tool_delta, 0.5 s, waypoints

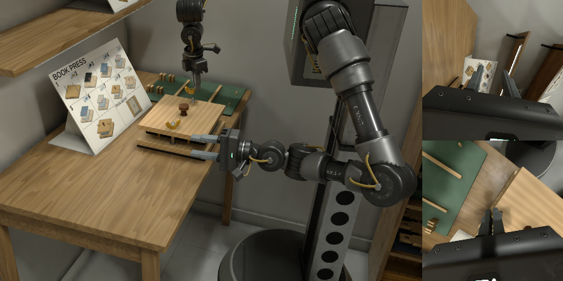R -13 701 1558, 12 99 6, 48 0 -88, 4. L -6 656 1064, -97 5 23, -5 -100 -1, 40. Base. Camera 854, 3 51 86, 100 -6 0

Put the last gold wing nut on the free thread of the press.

R498516513500505501496 L500500500 B500500500
